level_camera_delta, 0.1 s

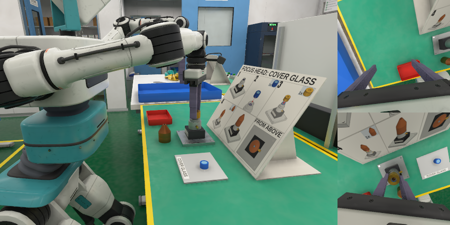R 95 236 759, 0 100 0, -37 0 -93, 39. L 62 153 1076, 0 100 0, 0 0 -100, 128. Base. Camera 1139, 0 29 96, 100 1 0

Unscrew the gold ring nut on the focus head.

R500500500500449499486 L500500500 B500500500
